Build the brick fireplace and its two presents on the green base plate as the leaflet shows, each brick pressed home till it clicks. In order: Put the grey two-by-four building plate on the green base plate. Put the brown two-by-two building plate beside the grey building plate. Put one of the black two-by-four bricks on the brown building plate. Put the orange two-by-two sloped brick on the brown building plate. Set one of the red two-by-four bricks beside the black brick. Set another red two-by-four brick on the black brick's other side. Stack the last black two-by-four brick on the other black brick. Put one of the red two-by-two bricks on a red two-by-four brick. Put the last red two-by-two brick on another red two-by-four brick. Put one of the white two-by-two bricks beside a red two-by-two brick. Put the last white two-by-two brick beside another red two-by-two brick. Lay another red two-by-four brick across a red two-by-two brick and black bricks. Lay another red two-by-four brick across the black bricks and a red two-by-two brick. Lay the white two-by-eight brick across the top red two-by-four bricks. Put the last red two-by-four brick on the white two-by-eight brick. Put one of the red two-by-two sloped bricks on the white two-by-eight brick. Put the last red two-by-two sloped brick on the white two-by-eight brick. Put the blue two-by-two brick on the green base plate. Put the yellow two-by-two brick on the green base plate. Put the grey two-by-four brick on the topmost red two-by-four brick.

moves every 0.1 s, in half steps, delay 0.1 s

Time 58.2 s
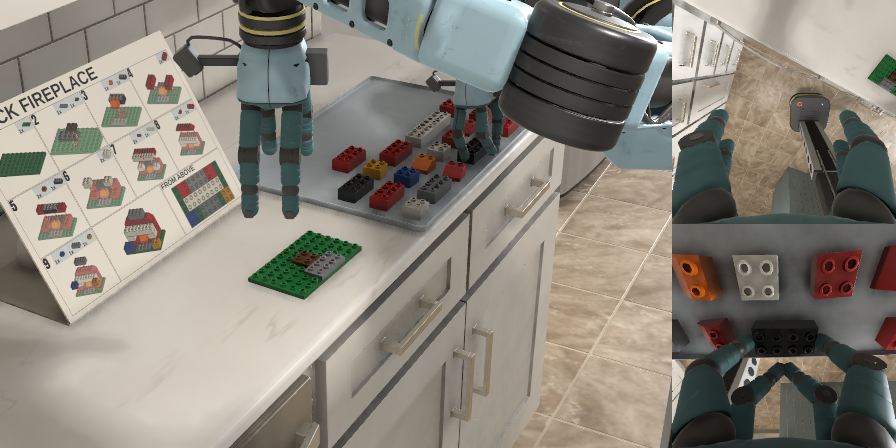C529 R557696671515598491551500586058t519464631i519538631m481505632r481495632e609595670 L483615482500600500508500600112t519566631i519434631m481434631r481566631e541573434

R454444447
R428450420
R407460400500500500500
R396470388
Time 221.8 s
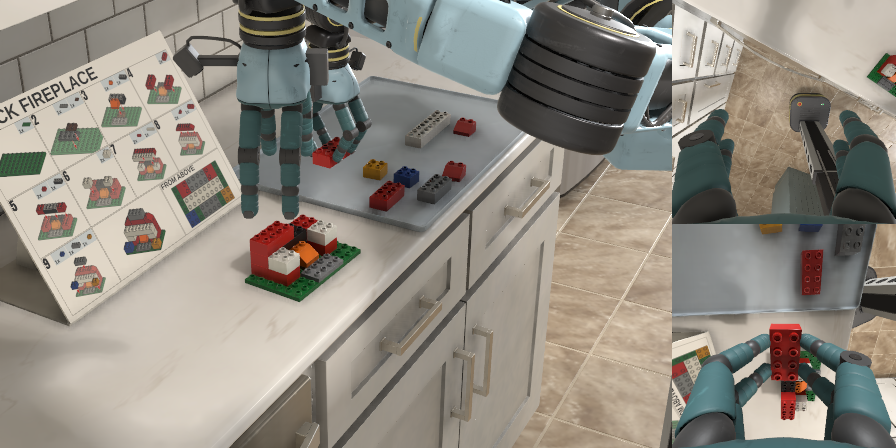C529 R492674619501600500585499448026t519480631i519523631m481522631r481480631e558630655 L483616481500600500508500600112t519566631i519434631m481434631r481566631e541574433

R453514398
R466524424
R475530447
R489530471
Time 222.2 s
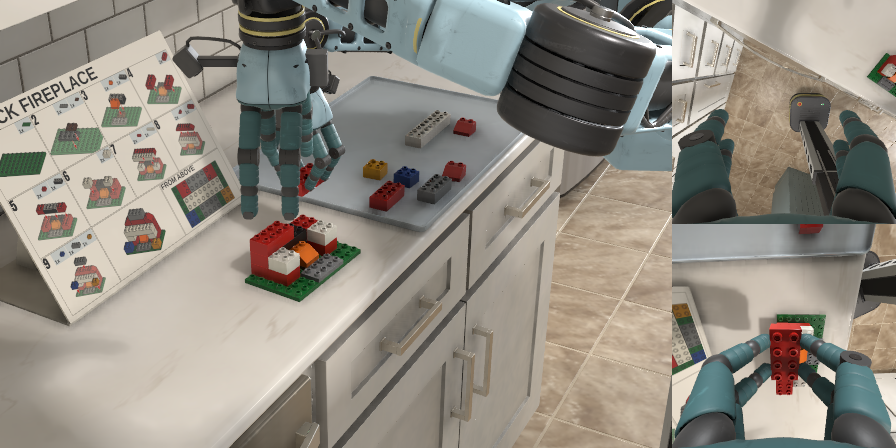C529 R483676601502600500585499448026t519480631i519523631m481522631r481480631e546633642 L483616481500600500508500600112t519566631i519434631m481434631r481566631e541574433

R497524488
R501516498
hold
Rt500510497i500482494r500517494
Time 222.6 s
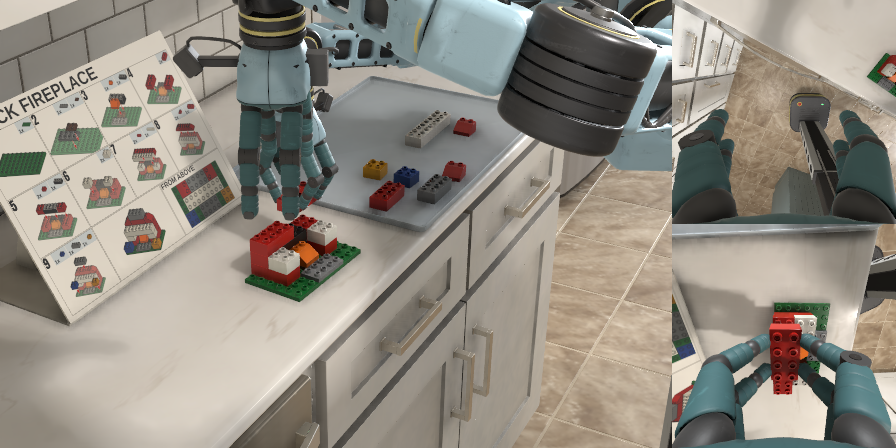C529 R481680597501600500585499448026t519480631i519523631m481522631r481480631e544635638 L483616481500600500508500600112t519566631i519434631m481434631r481566631e541574433

hold
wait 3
R503500503
hold
hold
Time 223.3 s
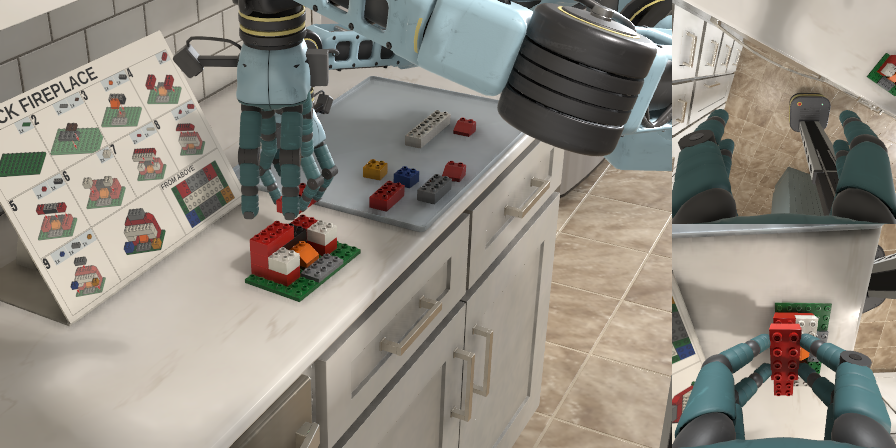C529 R481681597501600499585499448026t519480631i519523631m481522631r481480631e545635638 L483616481500600500508500600112t519566631i519434631m481434631r481566631e541574433

hold
R504504502t500513495i500478490m500478491r500521491
R504510502498502499500t500521490i500466482m500466483r500533483
R504522502t500525488i500462478m500462478r500537478
R504530502m500462478r500538478
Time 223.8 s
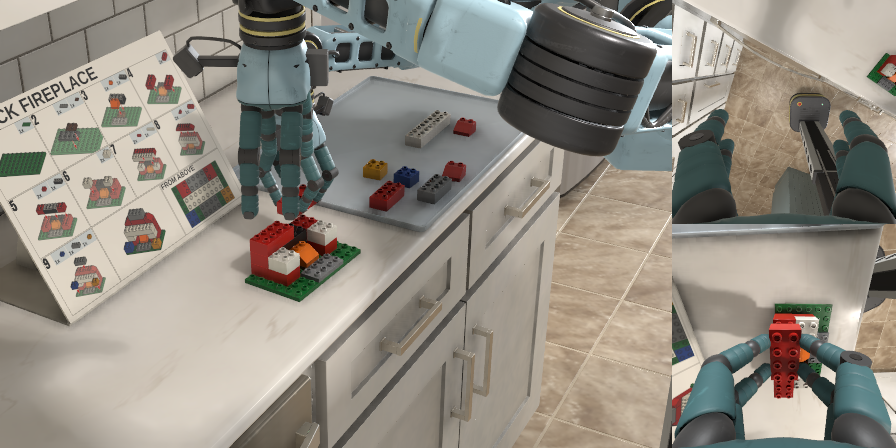C529 R481682597501600499585499447025t519481630i519522630m481521631r481480631e545635639 L483616481500600500508500600112t519566631i519434631m481434631r481566631e541574433

R502530501i500462478
R502524501m500462478
hold
hold
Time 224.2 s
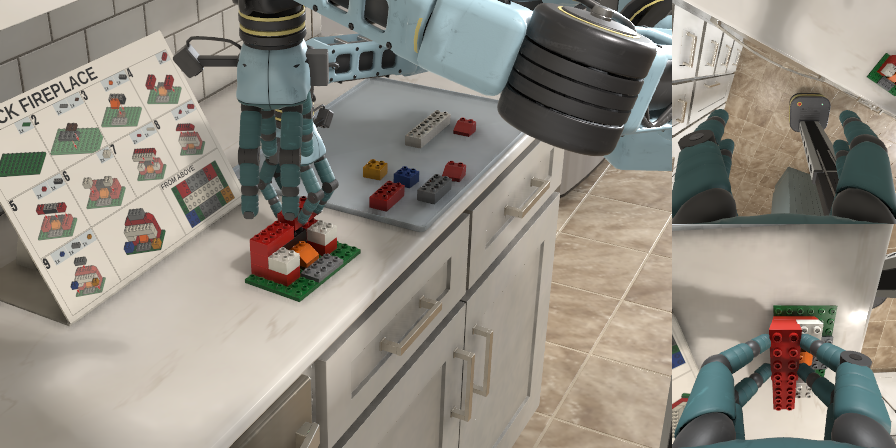C529 R481687597501600499585498447025t519481630i519522630m481521631r481480631e546636638 L483616481500600500508500600112t519566631i519434631m481434631r481566631e541574433

R504500502
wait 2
R501500498
R500500496
R500504496
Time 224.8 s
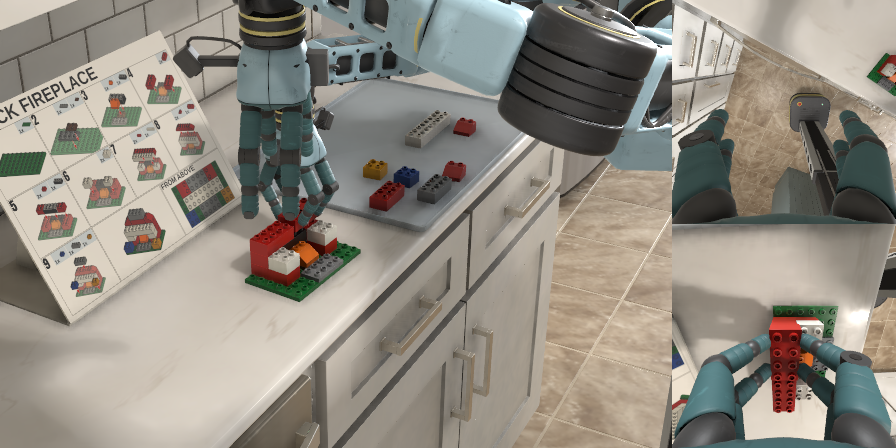C529 R481687597501600499585498447025t519481630i519522630m481521631r481480631e546636638 L483616481500600500508500600112t519566631i519434631m481434631r481566631e541574433

R501508498
hold
R504502500
hold
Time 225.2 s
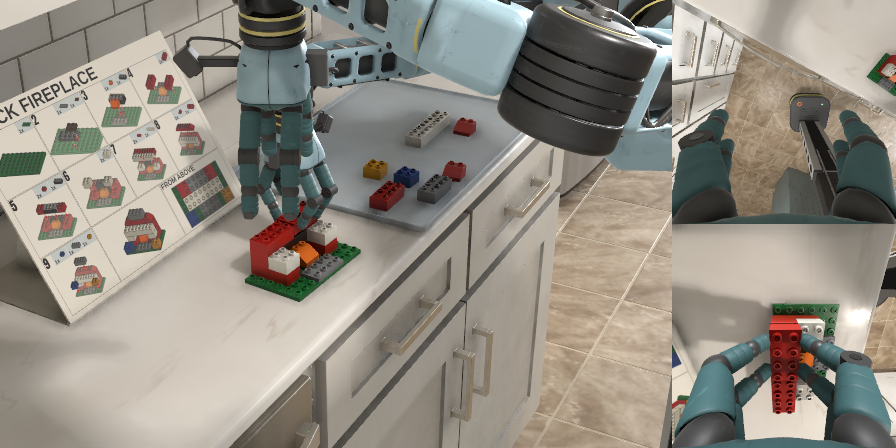C529 R480688597501600499585498447025t519481630i519522630m481521631r481480631e545637637 L483616481500600500508500600112t519566631i519434631m481434631r481566631e541574433

R505502498
R500502500
R497502503
R498502505
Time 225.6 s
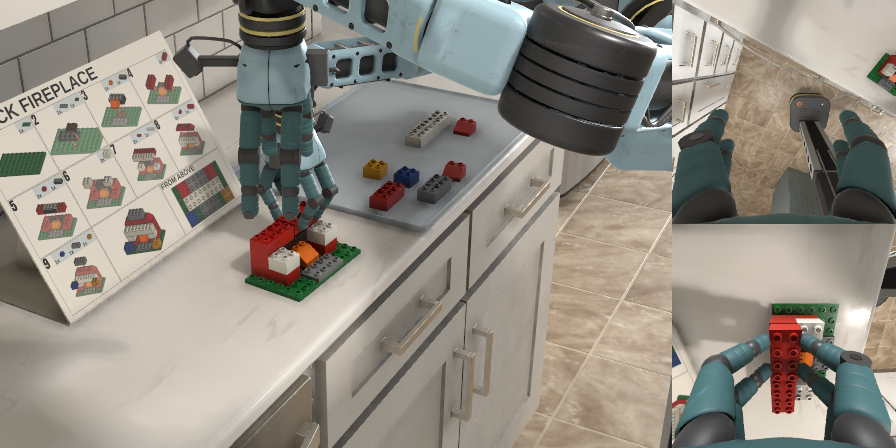C529 R480688596501600499585498447025t519481630i519522630m481521631r481480631e546637637 L483616481500600500508500600112t519566631i519434631m481434631r481566631e541574433

R503502508
R505504504
R506508501
R505520498
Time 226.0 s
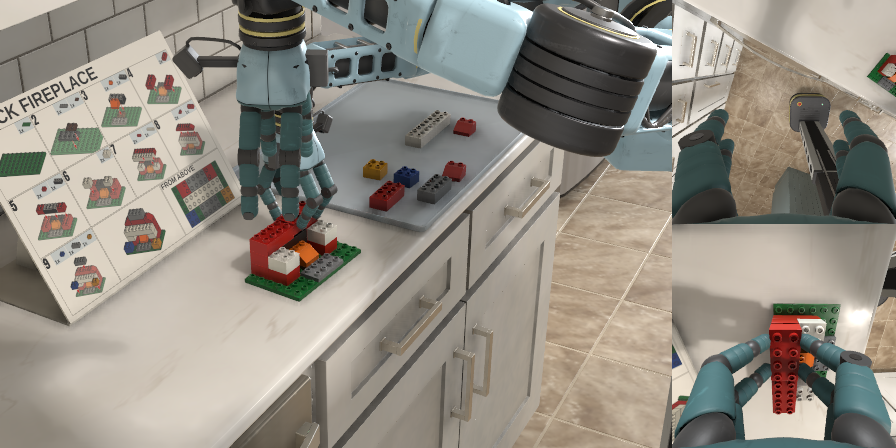C529 R480688597501600499585498447025t519481630i519522630m481521631r481480631e546636637 L483616481500600500508500600112t519566631i519434631m481434631r481566631e541574433

R504532500
R504534500
R504526500t500525488i500463480
R504514500
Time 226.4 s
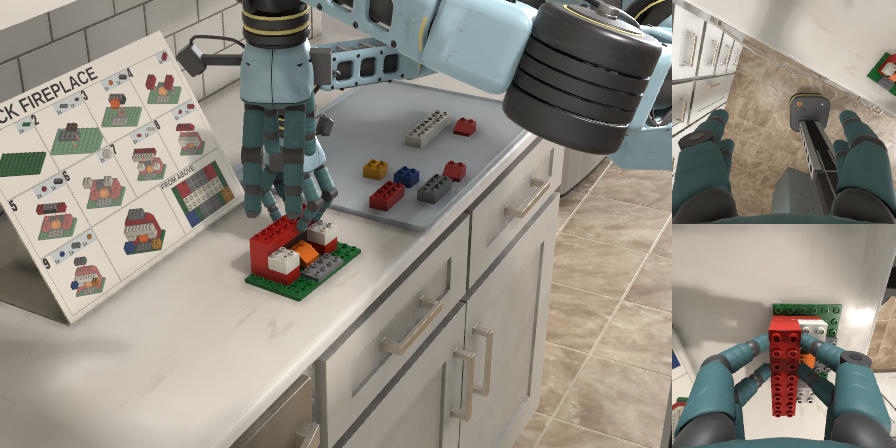C529 R480689597500600499585499447025t519481630i519521630m481521630r481480631e546637637 L484615481500600500508500600112t519566631i519434631m481434631r481566631e541573433

R503502499
R504500500
R504502500500500500500
R504502500
